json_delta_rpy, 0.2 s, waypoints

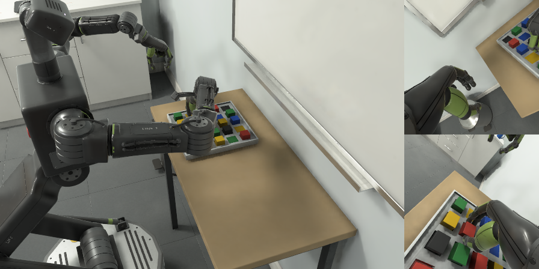R 480 83 797, -2 0 -100, 9 100 0, 26, tips 15 26 124, 24 66 126, 7 67 126, -10 43 56, -22 42 51. L 442 339 912, 0 0 -100, -100 9 0, 37, tips 15 -21 124, 23 -73 125, 6 -73 125, -10 -41 66, -21 -39 59. Base. Camera 45 -1077 1669, 30 74 -61, 92 -40 -3

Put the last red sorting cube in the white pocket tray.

{"right": {"position": {"x": -0.2, "y": -2.7, "z": 4.4}, "rotation": {"roll": -0.1, "pitch": 0.0, "yaw": -0.2}, "grip": 0.33, "thumb": {"thumb_x": 0.0, "thumb_y": -3.5, "thumb_z": 0.0}, "index": {"index_x": 0.0, "index_y": 4.1, "index_z": 0.0}, "middle": {"middle_x": 0.0, "middle_y": 3.6, "middle_z": 0.0}, "ring": {"ring_x": -0.1, "ring_y": 0.2, "ring_z": -0.2}, "little": {"little_x": 0.5, "little_y": -0.4, "little_z": 0.3}}, "left": {"position": {"x": 0.1, "y": 0.1, "z": -0.1}, "grip": 0.38, "thumb": {"thumb_x": 0.1, "thumb_y": 0.2, "thumb_z": 0.0}, "index": {"index_x": 0.0, "index_y": 0.4, "index_z": 0.0}, "middle": {"middle_x": 0.0, "middle_y": 0.1, "middle_z": 0.0}, "ring": {"ring_x": 0.0, "ring_y": 0.0, "ring_z": 0.1}, "little": {"little_x": 0.1, "little_y": -0.2, "little_z": 0.0}}, "base": {"forward": -0.3, "left": -0.2, "turn_left": 0.0}}
